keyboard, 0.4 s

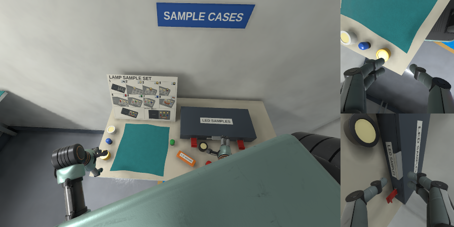R 289 714 261, 28 62 73, 9 -77 63, 43, tips 0 -30 145, 12 30 146, -12 30 147. L -346 682 155, -5 99 14, 34 15 -93, 53, tips 0 36 146, 12 -35 146, -12 -35 146. Base. Head -20 57. Camera 808, 0 84 54, 100 0 0

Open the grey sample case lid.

R> a8 f7 s2 i2 q3 l1 x1
